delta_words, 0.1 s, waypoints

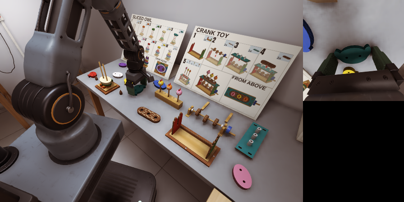R -83 457 620, 0 100 0, -55 0 -83, 94. Base. Camera 1227, -1 67 75, 100 2 0

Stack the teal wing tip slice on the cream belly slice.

R down 7 away 1 cw 1 B500500500
